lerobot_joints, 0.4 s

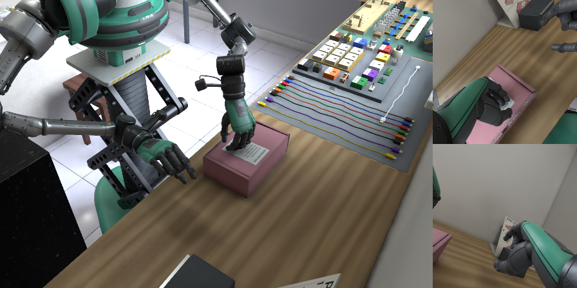R joints 17 68 -66 126 -60 -71 120, 443 -233 887, 79 -2 -61, 60 -17 78, 32, tips 15 14 125, 15 79 126, 6 43 74, -10 40 66, -22 40 59. L joints 46 21 -60 104 35 -85 47, 428 -36 852, -27 -4 -96, -92 32 24, 13, tips 15 -33 124, 21 -61 125, 4 -60 125, -12 -61 121, -28 -63 109. Torso joints 278. Base. Camera 846 -684 1535, -43 61 -67, 81 59 2
{"right_j1.pos": 16.8, "right_j2.pos": 67.6, "right_j3.pos": -65.6, "right_j4.pos": 126.4, "right_j5.pos": -60.0, "right_j6.pos": -71.1, "right_j7.pos": 120.3, "right_grip.pos": 33, "right_thumb_x.pos": 15.3, "right_thumb_y.pos": 14.4, "right_thumb_z.pos": 124.9, "right_index_x.pos": 15.5, "right_index_y.pos": 78.9, "right_index_z.pos": 125.6, "right_middle_x.pos": 6.1, "right_middle_y.pos": 43.5, "right_middle_z.pos": 74.1, "right_ring_x.pos": -9.8, "right_ring_y.pos": 40.5, "right_ring_z.pos": 66.0, "right_little_x.pos": -21.6, "right_little_y.pos": 39.5, "right_little_z.pos": 59.4, "left_j1.pos": 46.1, "left_j2.pos": 21.0, "left_j3.pos": -59.8, "left_j4.pos": 104.3, "left_j5.pos": 34.8, "left_j6.pos": -84.8, "left_j7.pos": 47.4, "left_grip.pos": 13, "left_thumb_x.pos": 15.0, "left_thumb_y.pos": -32.6, "left_thumb_z.pos": 124.2, "left_index_x.pos": 21.1, "left_index_y.pos": -61.2, "left_index_z.pos": 125.1, "left_middle_x.pos": 4.0, "left_middle_y.pos": -59.7, "left_middle_z.pos": 124.6, "left_ring_x.pos": -12.2, "left_ring_y.pos": -61.4, "left_ring_z.pos": 121.5, "left_little_x.pos": -27.7, "left_little_y.pos": -63.5, "left_little_z.pos": 109.1, "t1.pos": 278.1, "forward.pos": 0.0, "left.pos": 0.0, "turn_left.pos": 0.0}

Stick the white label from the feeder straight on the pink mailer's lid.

{"right_j1.pos": 16.9, "right_j2.pos": 67.6, "right_j3.pos": -65.5, "right_j4.pos": 126.2, "right_j5.pos": -59.9, "right_j6.pos": -71.0, "right_j7.pos": 120.3, "right_grip.pos": 33, "right_thumb_x.pos": 15.4, "right_thumb_y.pos": 14.9, "right_thumb_z.pos": 124.9, "right_index_x.pos": 15.5, "right_index_y.pos": 78.6, "right_index_z.pos": 125.5, "right_middle_x.pos": 6.1, "right_middle_y.pos": 43.5, "right_middle_z.pos": 73.5, "right_ring_x.pos": -9.8, "right_ring_y.pos": 40.5, "right_ring_z.pos": 66.1, "right_little_x.pos": -21.4, "right_little_y.pos": 39.2, "right_little_z.pos": 58.7, "left_j1.pos": 45.4, "left_j2.pos": 20.9, "left_j3.pos": -60.3, "left_j4.pos": 103.5, "left_j5.pos": 34.1, "left_j6.pos": -83.6, "left_j7.pos": 47.2, "left_grip.pos": 14, "left_thumb_x.pos": 15.4, "left_thumb_y.pos": -33.2, "left_thumb_z.pos": 124.0, "left_index_x.pos": 21.2, "left_index_y.pos": -60.7, "left_index_z.pos": 125.4, "left_middle_x.pos": 3.9, "left_middle_y.pos": -61.7, "left_middle_z.pos": 125.4, "left_ring_x.pos": -12.0, "left_ring_y.pos": -61.4, "left_ring_z.pos": 121.8, "left_little_x.pos": -27.7, "left_little_y.pos": -64.1, "left_little_z.pos": 108.9, "t1.pos": 277.9, "forward.pos": 0.0, "left.pos": 0.0, "turn_left.pos": 0.0}
